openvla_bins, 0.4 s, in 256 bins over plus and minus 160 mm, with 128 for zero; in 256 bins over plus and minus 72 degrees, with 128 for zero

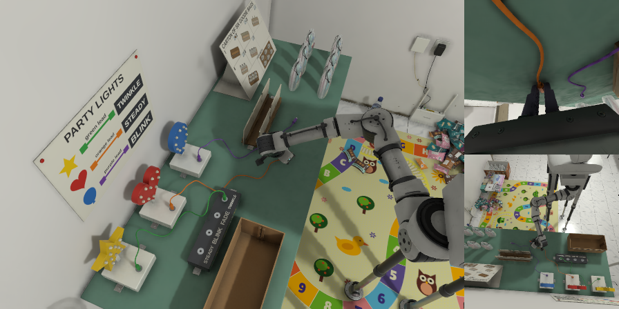R 231 -2 1356, 49 14 86, -62 -64 46, 12. Base. Camera 1105, 0 -59 -80

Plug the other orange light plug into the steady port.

125 98 83 126 127 128 1 128 128 128
